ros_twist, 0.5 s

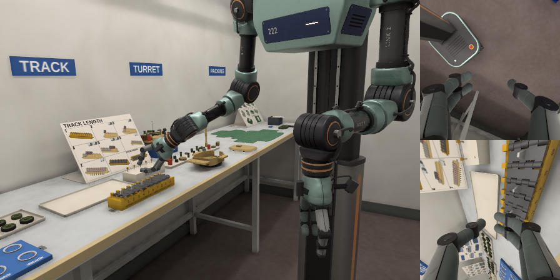R 400 -481 123, 51 -58 -63, -24 61 -75, 14, tips 0 -16 145, 12 15 147, -12 14 146. L 334 234 102, -4 1 -100, 65 76 -2, 62, tips 0 40 146, 12 -39 147, -12 -39 147. Base. Camera 861 569 441, -59 -78 -20, -80 61 -3

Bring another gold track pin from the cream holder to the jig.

right_twist: {linear: {x: -0.018, y: -0.113, z: 0.004}, angular: {x: 0.59, y: -0.78, z: -1.16}}
right_gripper: {position: 0.014}
right_thumb: {thumb_x: 0.000, thumb_y: 0.000, thumb_z: 0.000}
right_index: {index_x: 0.000, index_y: 0.000, index_z: 0.000}
right_middle: {middle_x: 0.000, middle_y: 0.000, middle_z: 0.000}
left_twist: {linear: {x: 0.000, y: 0.000, z: 0.000}, angular: {x: 0.00, y: 0.00, z: 0.00}}
left_gripper: {position: 0.061}
left_thumb: {thumb_x: 0.000, thumb_y: 0.000, thumb_z: 0.000}
left_index: {index_x: 0.000, index_y: 0.000, index_z: 0.000}
left_middle: {middle_x: 0.000, middle_y: 0.000, middle_z: 0.000}
cmd_vel: {linear: {x: 0.000, y: 0.000}, angular: {z: 0.000}}
